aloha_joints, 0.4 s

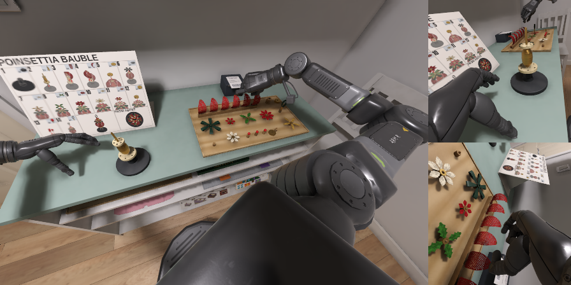R joints 110 108 -100 102 112 -52 -82, 395 -553 931, 46 -29 -84, 54 84 1, 23, tips 16 20 106, 17 73 107, 6 44 74, -10 40 66, -22 39 60. L joints 66 20 -41 50 104 -87 -49, 562 84 861, -37 -39 -85, -31 91 -29, 96, tips 15 12 123, 21 -106 124, 4 -106 125, -13 -107 122, -28 -104 102. Torso joints 230. Base. Head -43 49. Camera 98 -55 1309, 41 -44 -80, -67 -74 7
[1.160, 0.351, -0.721, 0.876, 1.819, -1.515, -0.847, 1.00, 0.015, 0.012, 0.123, 0.021, -0.106, 0.124, 0.004, -0.106, 0.125, -0.013, -0.107, 0.122, -0.028, -0.104, 0.102, 1.921, 1.885, -1.749, 1.780, 1.962, -0.908, -1.438, 0.24, 0.016, 0.020, 0.106, 0.017, 0.073, 0.107, 0.006, 0.044, 0.074, -0.010, 0.040, 0.066, -0.022, 0.039, 0.060, 0.230, 0.000, 0.000, 0.000, -0.742, 0.855]

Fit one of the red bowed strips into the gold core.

[1.161, 0.352, -0.721, 0.878, 1.819, -1.516, -0.845, 1.00, 0.015, 0.012, 0.123, 0.021, -0.106, 0.124, 0.004, -0.106, 0.125, -0.013, -0.107, 0.122, -0.028, -0.104, 0.102, 2.029, 1.879, -1.900, 1.435, 2.238, -1.011, -2.027, 0.24, 0.016, 0.020, 0.106, 0.017, 0.074, 0.108, 0.007, 0.044, 0.074, -0.010, 0.040, 0.067, -0.021, 0.039, 0.060, 0.229, 0.000, 0.000, 0.000, -0.742, 0.855]
